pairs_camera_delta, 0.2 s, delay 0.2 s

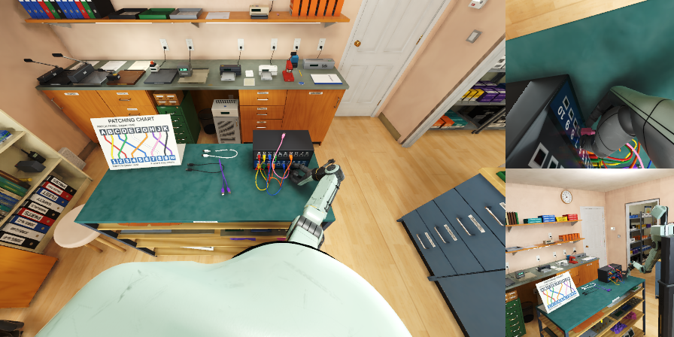R 217 -5 973, -70 -49 52, -4 75 66, 9, tips 20 36 149, 21 76 150, 8 53 88, -13 48 79. Base. Head 30 52. Camera 1676, 0 -62 -79

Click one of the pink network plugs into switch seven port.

position x=-2 y=+2 z=-3 rotation rx=+0.5 ry=+1.5 rz=-1.1 grip=+1 thumb thumb_x=-1 thumb_y=-1 thumb_z=+0 index index_x=+0 index_y=+0 index_z=+0 middle middle_x=+0 middle_y=+0 middle_z=+2 ring ring_x=+0 ring_y=+0 ring_z=+1 | base forward=+0 left=+0 turn_left=+0.0 | head pan=-0.1 tilt=+0.0
